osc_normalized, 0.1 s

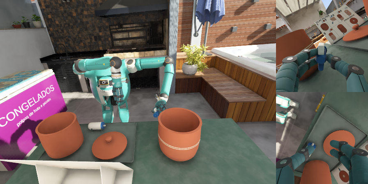R 500 128 222, 10 -10 -99, 87 49 4, 35, tips 0 -27 146, 12 26 147, -12 26 147. L 500 383 99, 91 -40 5, -31 -77 -55, 13, tips 0 16 145, 12 -14 146, -12 -15 146. Base. Camera 1265 258 639, -90 1 -44, 5 100 -8

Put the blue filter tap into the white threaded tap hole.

[0.000, 0.000, 0.000, 0.000, 0.000, 0.000, 0.45, 0.000, 0.000, 0.000, 0.000, 0.000, 0.000, 0.000, 0.000, 0.000, 0.014, 0.121, -0.030, -0.174, 0.062, 0.099, 1.00, 0.000, 0.000, 0.000, 0.000, 0.000, 0.000, 0.000, 0.000, 0.000, 0.000, 0.000, 0.000]
